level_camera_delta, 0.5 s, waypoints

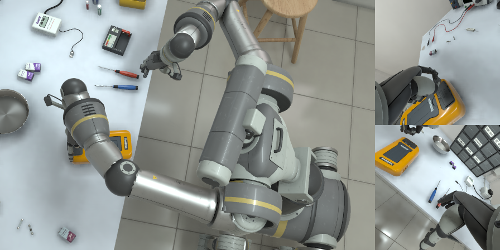R 118 1467 694, 28 96 -5, -95 28 16, 81, tips 13 -10 103, 18 89 104, 3 90 105, -11 90 102, -24 88 86. L -135 1524 477, 1 100 1, -10 0 99, 0, tips 28 -66 79, 24 -93 102, 5 -33 54, -8 -32 50, -18 -31 48. Camera 1587, 13 93 34, 99 -14 0

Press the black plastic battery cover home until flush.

R500500500 L502509547t500501500i500500500m500500500r500500500l500500499
